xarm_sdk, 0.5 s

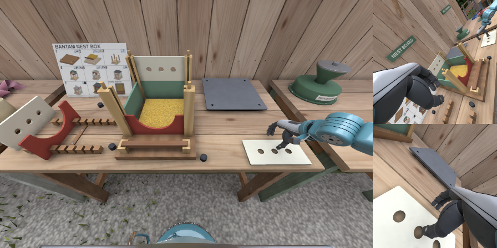R 467 -381 45, -1 0 -100, 100 1 -1, 57, tips 15 11 125, 24 83 126, 6 83 126. L 355 400 373, 21 -13 -97, -80 55 -25, 22, tips 15 -29 124, 24 -66 125, 6 -65 125. Base. Head 0 48. Camera 153 0 495, 67 0 -74, 0 -100 0
right.set_servo_cartesian([467.3, -380.8, 44.9, -179.7, 0.1, 90.6])
right.set_gripper_position(503)
right.move_thumb(14.8, 11.2, 124.7)
right.move_index(24.2, 83.1, 125.9)
right.move_middle(6.5, 82.8, 125.7)
left.set_servo_cartesian([355.0, 400.4, 373.2, -165.6, 0.4, -124.6])
left.set_gripper_position(195)
left.move_thumb(14.7, -28.6, 123.7)
left.move_index(23.8, -66.0, 125.1)
left.move_middle(5.8, -65.3, 124.8)
base.move(0.0, 0.0, 0.0)
head.move(0.0, 48.0)

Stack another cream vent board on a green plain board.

right.set_servo_cartesian([468.6, -381.2, 11.1, -180.3, -0.3, 90.6])
right.set_gripper_position(506)
right.move_thumb(14.9, 10.9, 124.7)
right.move_index(24.2, 83.3, 125.9)
right.move_middle(6.4, 82.8, 125.6)
left.set_servo_cartesian([355.2, 400.0, 373.4, -165.6, 0.4, -124.6])
left.set_gripper_position(194)
left.move_thumb(14.8, -28.4, 123.8)
left.move_index(23.8, -66.1, 125.1)
left.move_middle(5.8, -65.7, 124.7)
base.move(0.2, 0.1, 0.0)
